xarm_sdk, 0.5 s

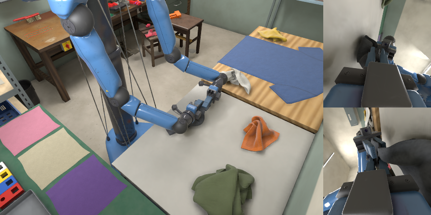R 425 142 223, -9 98 -16, 2 -16 -99, 16. L 460 142 217, 9 -98 -18, 1 -18 98, 15. Base. Camera 780 -615 1047, -44 53 -72, 79 61 -3
right.set_servo_cartesian([425.0, 141.7, 222.7, -99.5, -0.3, 5.2])
right.set_gripper_position(144)
left.set_servo_cartesian([460.5, 142.3, 216.8, 100.6, -0.5, 5.4])
left.set_gripper_position(131)
base.move(0.0, 0.0, 0.0)

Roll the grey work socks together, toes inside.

right.set_servo_cartesian([428.9, 111.1, 226.0, -100.0, -0.3, 4.7])
right.set_gripper_position(152)
left.set_servo_cartesian([458.7, 141.5, 218.5, 100.3, 0.0, 5.2])
left.set_gripper_position(72)
